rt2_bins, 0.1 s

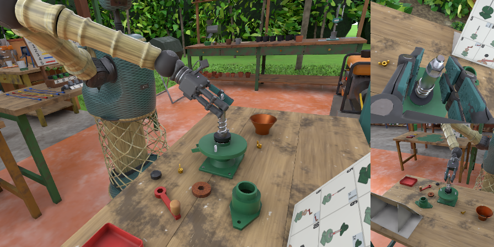R 862 -194 219, 81 19 -56, 23 -97 0, 38. Base. Camera 1207 -730 453, -63 66 -41, 74 66 -8

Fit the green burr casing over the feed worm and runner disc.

0 128 128 128 128 128 128 167 128 128 128
